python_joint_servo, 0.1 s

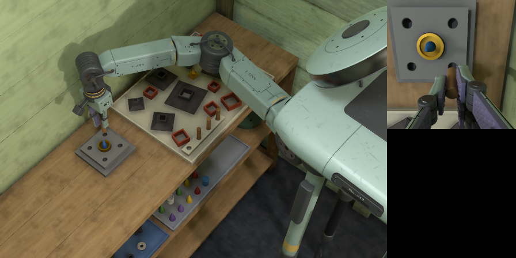R joints 11 95 -87 76 -85 95 -31, 767 275 852, 0 0 -100, 100 10 -1, 11. Torso joints 613. Base. Camera -179 793 2247, 42 -41 -81, -70 -71 -1
arm.servo_j([0.196, 1.666, -1.516, 1.322, -1.488, 1.651, -0.535])
arm.gripper.move(0.011)
torso.move(0.613)
base.move(0.000, 0.000, 0.000)

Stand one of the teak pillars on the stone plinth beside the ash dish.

arm.servo_j([0.196, 1.662, -1.519, 1.324, -1.495, 1.644, -0.535])
arm.gripper.move(0.000)
